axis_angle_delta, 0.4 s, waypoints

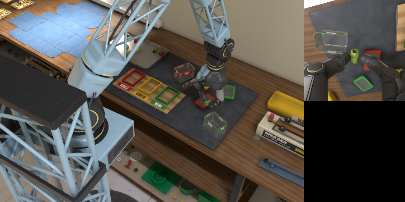R 540 -237 124, 1 2 -100, 38 93 2, 16, tips 0 -20 176, 30 116 164, 0 19 178, -30 117 163. Base. Camera -445 -563 1119, 61 37 -70, 52 -86 0

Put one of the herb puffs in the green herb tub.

position: -4.1 -6.9 -0.5; rotation: 0.06 -0.05 -1.00 2.1; gripper: 1.2; thumb: 0.0 0.2 -0.1; index: 0.0 0.0 0.0; middle: 0.0 -0.3 -0.1; ring: 0.0 0.0 0.0
base: 0.0 0.0 0.0
